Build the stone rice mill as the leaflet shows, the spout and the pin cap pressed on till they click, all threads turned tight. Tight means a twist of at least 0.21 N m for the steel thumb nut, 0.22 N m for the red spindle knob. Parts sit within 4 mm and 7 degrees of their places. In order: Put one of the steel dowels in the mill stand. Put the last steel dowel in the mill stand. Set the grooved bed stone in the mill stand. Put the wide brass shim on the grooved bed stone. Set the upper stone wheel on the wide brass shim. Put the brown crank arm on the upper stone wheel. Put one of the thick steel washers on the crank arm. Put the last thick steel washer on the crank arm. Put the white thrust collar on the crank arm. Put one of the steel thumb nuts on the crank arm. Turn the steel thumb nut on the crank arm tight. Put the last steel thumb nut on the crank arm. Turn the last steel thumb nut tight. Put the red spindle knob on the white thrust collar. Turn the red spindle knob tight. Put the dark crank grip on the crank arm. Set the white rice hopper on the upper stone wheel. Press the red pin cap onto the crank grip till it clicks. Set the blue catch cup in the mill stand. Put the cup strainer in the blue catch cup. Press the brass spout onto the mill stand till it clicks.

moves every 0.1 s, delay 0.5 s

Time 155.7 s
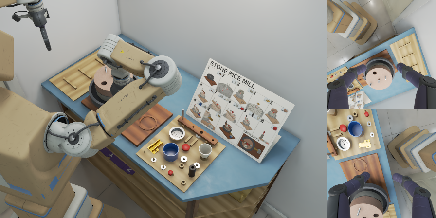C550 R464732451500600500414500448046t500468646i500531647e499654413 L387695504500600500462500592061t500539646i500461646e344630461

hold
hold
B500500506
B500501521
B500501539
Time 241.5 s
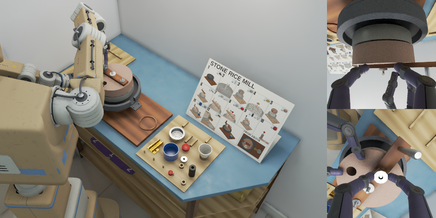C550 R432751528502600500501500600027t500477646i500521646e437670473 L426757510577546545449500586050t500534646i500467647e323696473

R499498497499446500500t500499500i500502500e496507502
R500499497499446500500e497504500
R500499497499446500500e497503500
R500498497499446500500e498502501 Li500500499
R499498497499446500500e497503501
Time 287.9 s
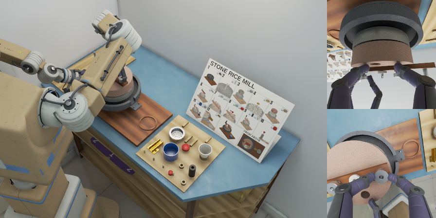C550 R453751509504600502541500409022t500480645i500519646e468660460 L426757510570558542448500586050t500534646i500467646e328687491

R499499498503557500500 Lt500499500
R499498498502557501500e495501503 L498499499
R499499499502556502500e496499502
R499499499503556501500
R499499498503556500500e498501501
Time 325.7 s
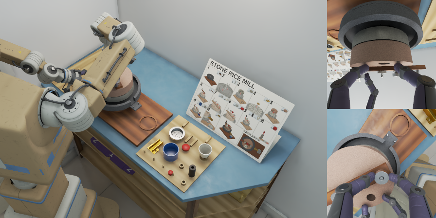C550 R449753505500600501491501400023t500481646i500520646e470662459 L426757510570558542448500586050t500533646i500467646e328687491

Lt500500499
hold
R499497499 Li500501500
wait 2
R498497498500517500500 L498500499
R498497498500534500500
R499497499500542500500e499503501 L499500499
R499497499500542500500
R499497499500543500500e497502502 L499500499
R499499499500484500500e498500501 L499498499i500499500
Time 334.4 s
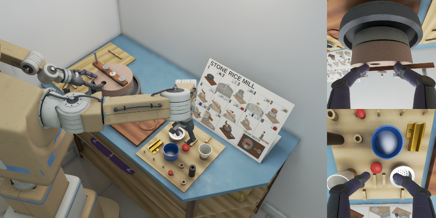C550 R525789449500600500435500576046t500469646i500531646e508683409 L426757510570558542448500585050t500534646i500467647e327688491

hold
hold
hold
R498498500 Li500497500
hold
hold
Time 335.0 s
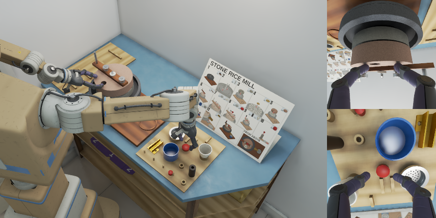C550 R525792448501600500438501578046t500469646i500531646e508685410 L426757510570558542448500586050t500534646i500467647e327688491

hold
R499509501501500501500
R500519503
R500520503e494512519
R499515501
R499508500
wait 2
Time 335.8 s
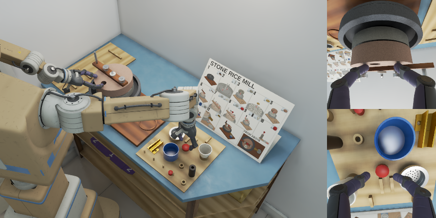C550 R525795449500600500438500578046t500469646i500531646e507688413 L426757510570558542448500585051t500534646i500466647e327688491

Rt500507499i500494500
Rt500513499i500488500
Rt500513500i500488500 Li500498501
Rt500501500i500499500
Rt500504498i500491497
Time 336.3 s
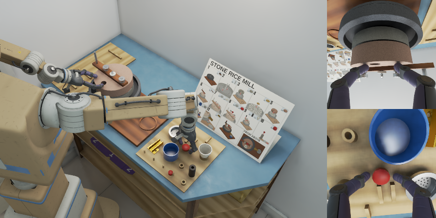C550 R525801450500600501438499578046t500469646i500531646e505690416 L426757510570558542448500585051t500534646i500466646e327688491

Rt500511495i500481493 Li500499500
Rt500516494i500476491
Rt500515494i500478491
Rt500516494i500476491
hold
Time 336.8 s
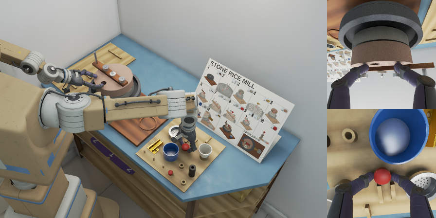C550 R525801450500600501438499578030t500477646i500524646e505690416 L426757510570558542448500586051t500534646i500466647e327688491

Lt500500499
R499496499500499500500
R498484501500495500500
R495471504500490500500
R489460512500483500500 Lt500500501
R483456521500476500500
R477458528499471500500 Li500499501
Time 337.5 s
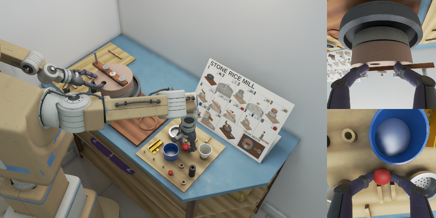C550 R525800450500600501437499578028t500478645i500523646e506689416 L426757510570558542448500586051t500534645i500466646e327688491

R473462531499469500500 Lt500499500
R470465533499469500500
R469468531500470500500
R467469531500469500500 Li500501500
R465469531500468500500e486480530
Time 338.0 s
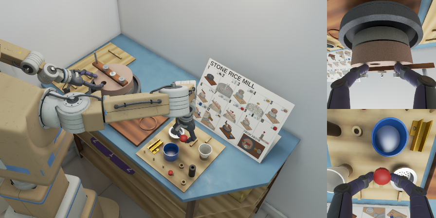C550 R519782458500600501415499552028t500478645i500523646e507680414 L426757510570558542448500585051t500534646i500467647e327688491

R463471530499469500500e484481531
R461471530500469500500e480483533
R460473529500469500500
R460474528500469500500
R458476528499468500500
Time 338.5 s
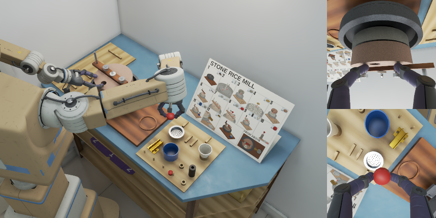C550 R503766475500600500400500498028t500478645i500523646e503671426 L426757510570558542448500586050t500533646i500467647e327688491

R458478527499469500500
R457479528500470501500
R456480528500470501500 Lt500500501
R456483528500470500500
R456486529500469500500
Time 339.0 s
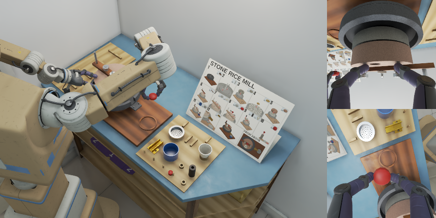C550 R485754489500600500414500448028t500478645i500523646e492662442 L426757510570558542448500586050t500533646i500467647e327688491

R456489530500469501500
R456492530501469501500
R461498527501470500500 Lt500500499i500500499
R467503523501472500500
R478507515501479500500
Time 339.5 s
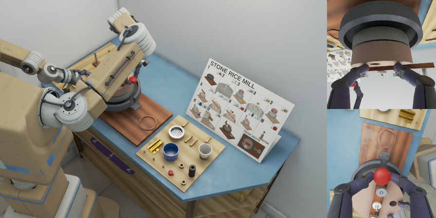C550 R460744506500600499461499408028t500478645i500523646e472656457 L426757510570558542448500586050t500533647i500467647e327688491

R490510505501487500500 Li500501500
R497507500500493500500 Lt500501500
hold
hold
Li500501501
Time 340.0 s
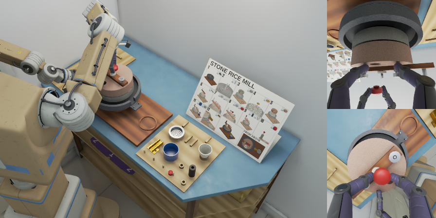C550 R442744520500600499510499400028t500478645i500523646e449659466 L426757510570558542448500586050t500533646i500466646e327688491

hold
hold
R500499497
R500499496
R500499496 Lt500500501
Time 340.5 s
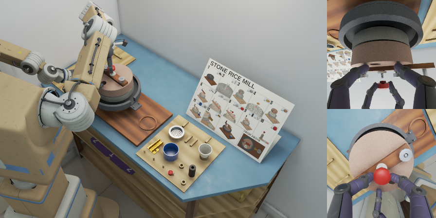C550 R441746520500600499516499401028t500478645i500523646e447661466 L426757510570558542448500586050t500534646i500467647e327688491

hold
Li500499500
hold
R499500498
R500502499
R500503500
R499504499
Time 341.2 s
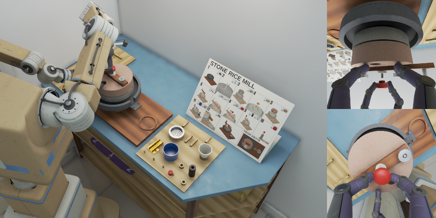C550 R441746520500600499516499401028t500478645i500523646e448660466 L426757510570558542448500586050t500533647i500467647e327688491

R499504498
R500504498 Lt500500499
R500504498
R499504497
R499503497
hold
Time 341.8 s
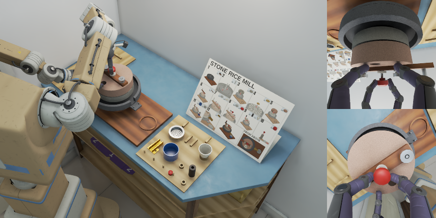C550 R441748520500600499516499401028t500478645i500523646e448662467 L426757510570558542448500585050t500533647i500467647e327688491

R499498498 L499498499500500500500
hold
hold
L499499499
hold
hold
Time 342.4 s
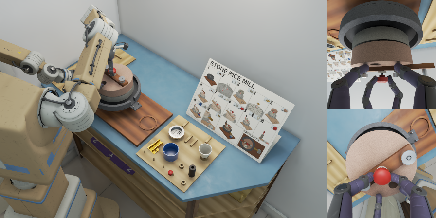C550 R442750520500600499516499401028t500478645i500523646e448663467 L426757510570558542448500586050t500534646i500467647e327688491

R499499498500523500500t500519493i500472489
R499499498501546500500t500522491i500467485 L499500499
R499499498501556499500t500523491
R499499497500557499500i500466484 Li500501500
R498499497500557500500e494507501 Lt500500501
R498499497500556500500e496502500
R498499497500556500500e496501500
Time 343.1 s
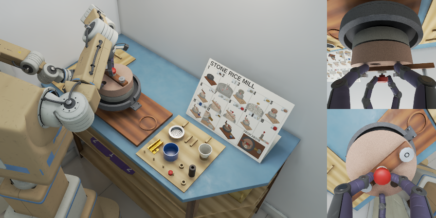C550 R442750520500600500475500403027t500479645i500523646e448665467 L426757510570558542448500586050t500534646i500467647e327688491

R497499497500556500500t500517493i500474490e495503500
R497499497500557500500t500506498i500491498e496503500
R497499498500549500500t500499500i500501500e496502501
R498499498500513500500t500498500i500504500
R498499498500472500500t500497500i500505500
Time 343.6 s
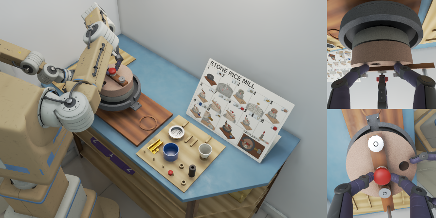C550 R442750520500600499404500472027t500479646i500522646e447667468 L426757510570558542448500586050t500534646i500467647e327688491

R499499497500452500500 Li500499500
R499498497500448500500i500501500
R499498497500448501500e499498500
R499499497500448501500t500499500i500501500e498504501 Lt500500499
R500499498500449500500
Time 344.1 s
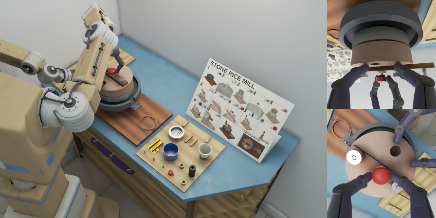C550 R442750520500600499400500494036t500473646i500526646e447666467 L426757510570558542448500586050t500534646i500467647e327688491

R499499498500448500500t500499500e495501501
R499498498500448500500t500499500e497504502
R499498497500448501500t500505500i500496500
R500498497500448501500t500505500e498503501
R500498498501454500500t500505500i500496500e497506501
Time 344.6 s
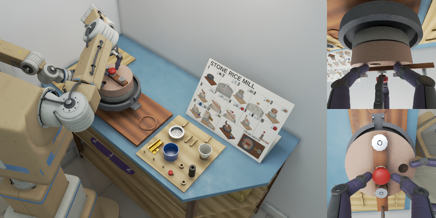C550 R442750520500600499439499421038t500473646i500527646e448664467 L426757510570558542448500586050t500533646i500467646e327688491

R499499498501490500500t500501500i500499500 Lt500500501
R499499497500528500500t500508497i500486496
R499499497500547500500t500517493i500474490
R499499498500552499500t500523490i500466485e492508502 Li500500501
R499499497500552499500 Lt500501500
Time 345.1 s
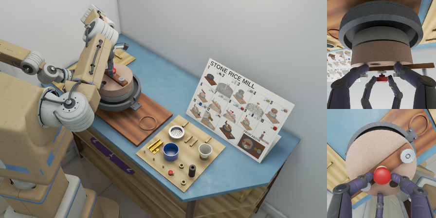C550 R442750520500600499525499403033t500476646i500526646e448664467 L426757510570558542448500586050t500533645i500467646e327688491

R498499497500553499500t500522491i500467485e495504502
R499499497500553500500e496501500
R498498497500551500500
R498499497500552500500e495504500 Li500500499
R498499497500552500500t500517493i500475490e497502500
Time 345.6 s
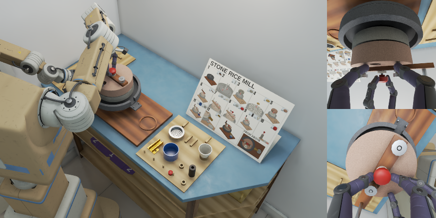C550 R442750520500600499446500416028t500479645i500523646e447667468 L426757510570558542448500586050t500534646i500467647e327688491

R498498497500553499500t500506498i500491498e496500501 Li500499500
R498499497500546499500t500499500i500501500e496501501
R498499498500510500500t500498500i500503500
R499499498500472501500t500498500i500504500
R499498497500452501500
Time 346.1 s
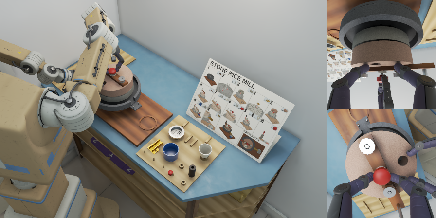C550 R442750520500600499400500494028t500478645i500523646e447668468 L426757510570558542448500586050t500534646i500467646e327688491

R499498497500447500500i500501500
R499498497500447500500e498496500
R499499497500449501500t500501499e498503501
R500499498500448501500
R500499498500449500500t500500499e497504502
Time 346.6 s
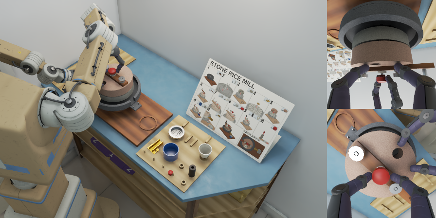C550 R442751520500600499401499484036t500474646i500526646e448665467 L426757510570558542448500586050t500534646i500467647e327688491

R499498498501448500500t500498501i500501501
R499499498500448501500t500502501i500496500e497502501 Lt500500501
R499499498500447500500i500496500e496505502 Li500499500
R499499497500454500500t500504500i500495500
R500498498500490500500t500504500i500501500e496507502
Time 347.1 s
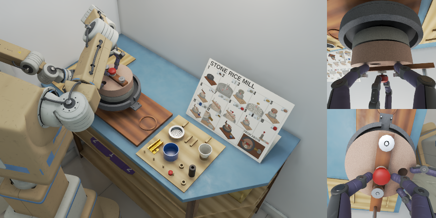C550 R442750520500600499463499407036t500474645i500527646e448664467 L426757510570558542448500586050t500534646i500467647e327688491

R500498498500528500500t500501500i500499500 Lt500500499
R499499498500548500500t500509497i500485495
R499499497500551499500t500517493i500472489 Li500501500
R499499497500552499500t500522491i500465484e495506502
R499499497500553499500i500467485e498500501
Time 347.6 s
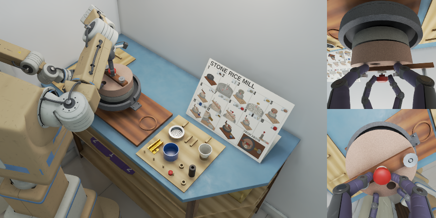C550 R442750520500600499517499402032t500477646i500526647e448664467 L426757510570557542448500585050t500533647i500467647e327688491

R499498497500552499500t500522491i500466485
R498498497500552499500i500467485e496503502
R498499497500552500500e498500500
R498499497500553500500t500517494i500475490
R498498497500552500500t500506498i500491498e496504501
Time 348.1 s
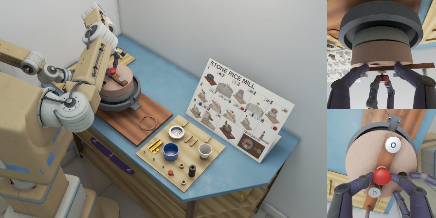C550 R442751520500600499438499421027t500479645i500522646e447667468 L426757510570558542448500586050t500534646i500467646e327688491

R498499497500544499500t500499500i500501500e497501501
R498499497500511500500t500498500i500504500 Li500500501
R498499498500473500500t500497500i500504500
R499499498500452501500 Lt500500501
R499499497500447501500
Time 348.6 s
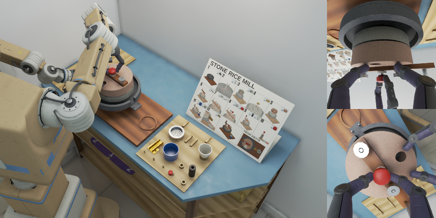C550 R442750520500600499401500512029t500477646i500522646e447668468 L426757510570558542448500586050t500534646i500467646e327688491

R499498497501447501500t500501499e500498499
R500498497501449500500
R500499498500449500500t500499500i500501500e497504502
R499499498500448500500e495506502 Li500500499
R499499498500448501500t500498501
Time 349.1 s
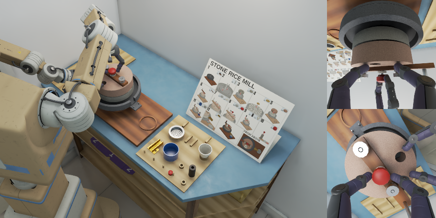C550 R441751520500600499406499465036t500473646i500526646e447664467 L426757510570558542448500586050t500533646i500467647e327688491

R499498497500449500500t500503501i500496501e498502501 Lt500500499
R499498497500449500500i500496500
R499499498500451500500t500505500i500495500e495503501
R500498498500469500500i500499500 Lt500501500
R500498498500489500500t500509497i500486496
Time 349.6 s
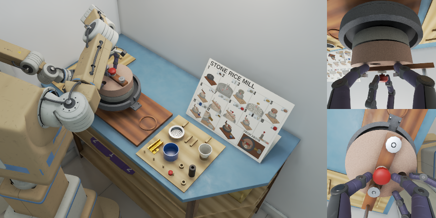C550 R441751520500600499473499404038t500473646i500527646e448664467 L426757510570558542448500586050t500533647i500467647e327688491

Rt500517493i500473489 Li500500501
Rt500524490i500464483
R500498498501503500500
R500498498501521500500
R501498498500540500500i500465484 L499501499i500499500
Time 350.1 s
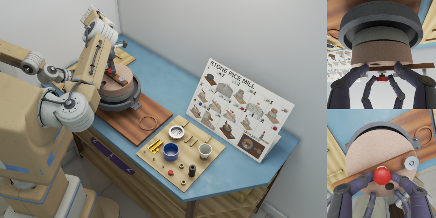C550 R441751520500600499537499407032t500477646i500525647e448664467 L426757510570558542448500586050t500534646i500467646e327688491

R500498498500551499500
R500498498500554499500 Lt500500501
R500498497500554499500e495507503
R500498497500551499500e496502502
R500498497500552499500t500520492i500469486e497499501
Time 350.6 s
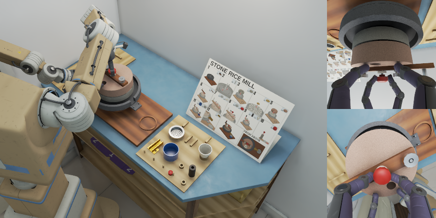C550 R441751520499600499502499400028t500478646i500523646e448665467 L426757510570557542448500586050t500534646i500467647e327688491

R500497497500553500500t500523490i500466484
R499497496500552500500e497503501
R499498496500552499500t500518493i500473489e497501501
R499497496500552499500t500506498i500491497e497500501
R498497496500545500500t500499500i500501500e497500500
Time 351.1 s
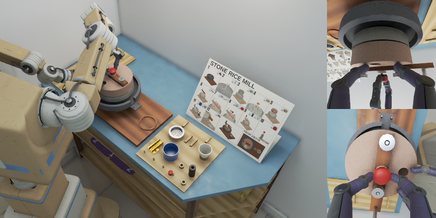C550 R442751521500600499419500441028t500478646i500523646e447667468 L426757510570557542448500585050t500533646i500467647e327688491

R498498496500511500500t500498500i500503500 Lt500501500
R498498497500472500500t500498500i500504500
R499498497500452500500
R499499497500448501500
R500499497500448501500t500499500i500501500e499500500
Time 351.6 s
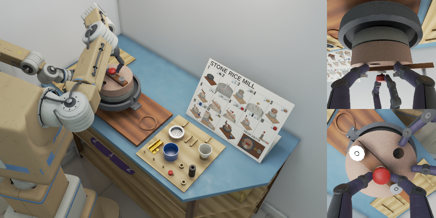C550 R442751520500600499402500522033t500474646i500524646e447667468 L426757510570557543448500585050t500533646i500467647e327688491

R500499497500447501500i500501500
R499499498500449500500t500499500e495502501 Lt500500499i500498500
R499498498500448500500e497504502
R499498498500448500500e496506502
R500498498500449501500t500505500i500495500 Li500499501
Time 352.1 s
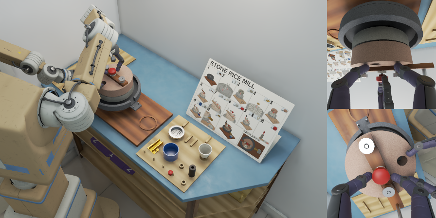C550 R442750520500600499415499448038t500473646i500527646e448664467 L426757510570557542448500585050t500534646i500467647e327688491

R499499498500448501500e497502501 Lt500500501
R499499498501454500500t500505500i500495500e499504501
R499499498501489500500t500501500i500499500
R500499498500529500500t500509497i500486496
R500499498500548499500t500518493i500473489 Lt500501500
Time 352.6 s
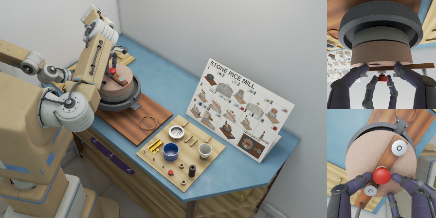C550 R442750520500600499491499400037t500473646i500527646e448664467 L426757510570557542448500586050t500533645i500467646e327688491

R499499497500552499500t500523490i500466484
R498499497500552500500e495506501
R498498497500552500500t500523490i500466484e497501501
R498498497500552500500
R498498497500552500500e495503500 Li500498500
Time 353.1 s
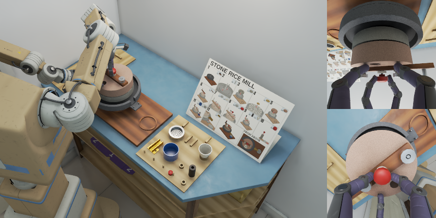C550 R442750520500600499490499400028t500479645i500523646e447666467 L426757510570557542448500585050t500533646i500467647e327688491

R498498497500552499500e496500501
R498498497500552499500t500517493i500474489e496501501
R497498497500553500500t500506498i500491497e495503500
R497498498500545500500t500499500i500501500e496499501
R498498498500510500500t500498500i500503500
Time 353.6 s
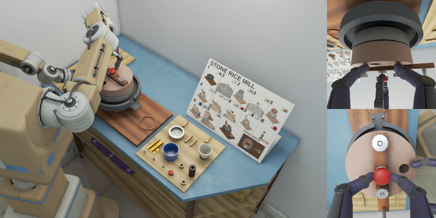C550 R442751520500600499410500457027t500479645i500522646e447668468 L426757510570557542448500586050t500534646i500467647e327688491

R498499498500471500500t500497500i500505500
R498499497500451501500
R499499497500448501500i500502500
R500498498500448501500t500501499e498501501 Lt500500501
R500498498500449500500
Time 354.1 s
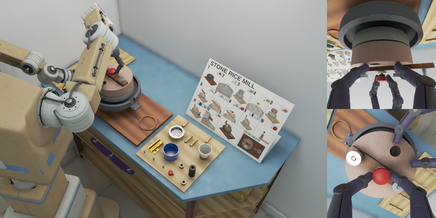C550 R442751520500600499401500511033t500475646i500524646e447667467 L426757510570557542448500585050t500534646i500467646e327688491

R499499498500448500500t500499500e497504502
R499499497500448500500t500498501
R500499498500449501500i500501501e498503501 Lt500501500
R500498498500448501500t500504500i500496500e497503501
R499499498500448501500t500505500e498505502
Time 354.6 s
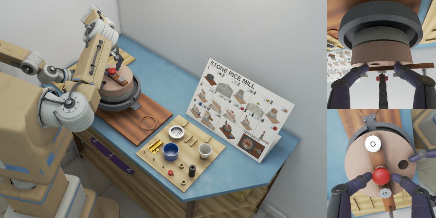C550 R442751520500600499426499433037t500474645i500527646e448664467 L426757510570557542448500585050t500533646i500467647e327688491

R499498498501454500500t500505500i500495500e497506501
R499499498501489500500t500502500i500501500 Lt500501500
R500499497500528499500t500508497i500486496
R500499497500548499500t500516494i500473490
R499499497500551500500t500523490i500465484e495507501 Lt500501500
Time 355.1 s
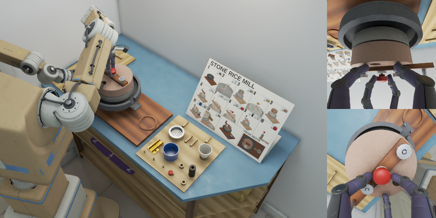C550 R441751520500600499519499402033t500476646i500525647e448664467 L426757510570557543448500585050t500533646i500467647e327688491

R500499497500553500500t500516494i500475490
R499499498500552499500t500517493i500474489e494503502
R499498497500552499500t500519492i500471487e496500500
R499498497500552500500t500522491i500468485e497502500
R499499497500553500500t500520492i500472488e497503501
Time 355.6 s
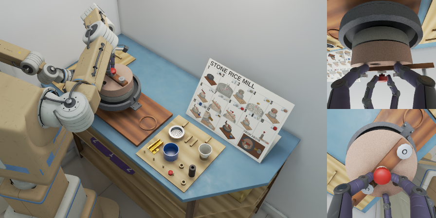C550 R442751520500600499463499407027t500478645i500522646e447667468 L426757510570557542448500585050t500533646i500467647e327688491

R498498497500553499500t500515495i500478492e495501501
R498498497500552499500t500505499i500492498e496500501
R498499497500546500500t500499500i500501500 Li500499501
R499499497500509500500t500498499i500504500e498498500
R499499497500472500500t500498499i500504500
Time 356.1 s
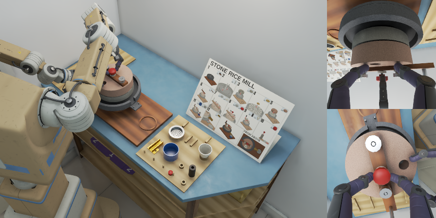C550 R442751520500600499406500467027t500478645i500522646e447668468 L426757510570557542448500585050t500534646i500467646e327688491

R499498497500453501500
R499499498500448501500e499497500
R499499498500448501500e498501501
R499499498500447500500t500499500i500501500e497501501
R500498498501449500500e497503500
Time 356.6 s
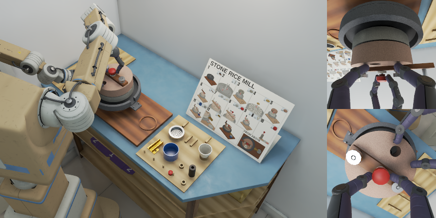C550 R442751520500600499400500502034t500474645i500525646e447666467 L426757510570557542448500586050t500534646i500467647e327688491

R500498497500449500500i500501500
R500499497500448501500t500499501e497505501
R499498498500448501500t500503501i500496501 Li500498500
R499499498500448500500e498504502
R499499498500451500500t500505500i500496500
